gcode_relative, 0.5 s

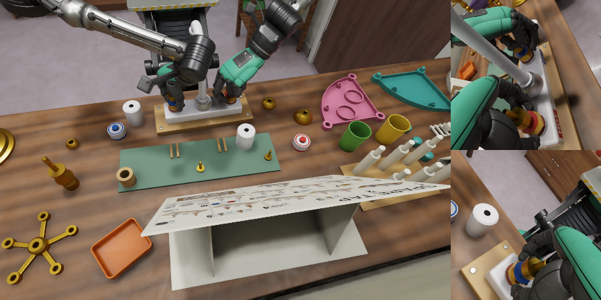R 409 -47 836, 0 0 -100, -91 -41 0, 33, tips 14 22 124, 23 69 125, 6 69 125, -10 41 58, -22 40 53. L 409 104 836, 0 -1 -100, -27 96 -1, 33, tips 13 -22 124, 24 -70 125, 7 -69 124, -10 -42 56, -22 -41 51. Base. Camera 887 -40 1335, -52 15 -84, 22 98 5

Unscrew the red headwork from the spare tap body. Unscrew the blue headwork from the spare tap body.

T1 G91 G1 X-0.3 Y-0.1 Z-0.1 A0.2 B-0.4 C-26.9 S45.0
T1 M100 (thumb) -0.1 -3.5 -0.1
T1 M100 (index) 0.0 6.5 0.0
T1 M100 (middle) 0.0 6.3 0.0
T1 M100 (ring) 0.2 -1.5 7.0
T1 M100 (little) 0.9 -1.5 5.3
T2 G91 G1 X-0.2 Y0.5 Z-1.0 A0.4 B-0.2 C-24.1 S45.8
T2 M100 (thumb) 1.0 5.7 0.1
T2 M100 (index) 0.1 -7.2 -0.1
T2 M100 (middle) 0.0 -6.0 0.5
T2 M100 (ring) 0.2 1.7 6.0
T2 M100 (little) 0.5 2.5 5.5
